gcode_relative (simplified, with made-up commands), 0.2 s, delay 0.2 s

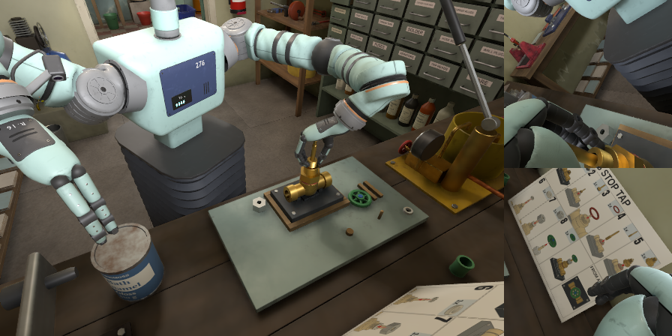R 393 -407 294, 0 0 -100, 100 0 0, 81, tips 13 -10 103, 18 89 104, 3 90 105. L 486 -6 155, 0 0 -100, 76 65 0, 14, tips 13 -25 104, 21 -52 106, 5 -52 106. Base. Camera 679 -439 533, -49 58 -66, 77 63 -2

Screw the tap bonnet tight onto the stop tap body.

T1 G91 G1 X0.3 Y-0.2 Z-0.2
T2 G91 G1 X-0.3 Y-0.1 Z-0.3 A0.4 B-0.1 C5.6 S18.2
T2 M100 (thumb) 0.0 2.1 0.2
T2 M100 (index) 0.1 -1.8 0.2
T2 M100 (middle) 0.3 -2.3 0.2
